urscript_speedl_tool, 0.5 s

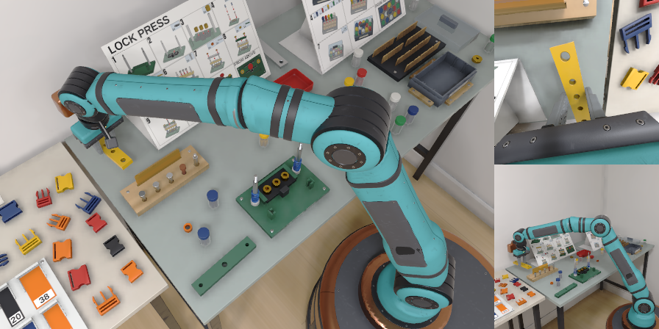R -362 886 623, -11 99 10, -66 0 -75, 32. Camera 949, 0 84 54, 100 0 0

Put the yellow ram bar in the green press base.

speedl(in_tool([0.179, -0.094, -0.111, -0.11, 0.00, -0.68]), a=5)
rq_move(254)
